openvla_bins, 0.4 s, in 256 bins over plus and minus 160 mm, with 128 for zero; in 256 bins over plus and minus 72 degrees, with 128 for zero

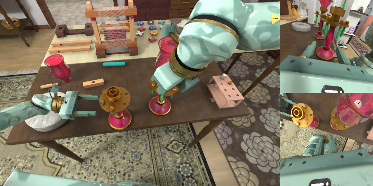R 70 -14 389, -17 36 92, 81 -49 34, 16. L -191 52 571, 99 3 12, 5 80 -60, 66. Base. Camera 599, 0 -60 -80

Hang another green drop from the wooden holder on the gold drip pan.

55 126 145 129 114 112 0 128 128 128 128 128 128 153 128 128 128
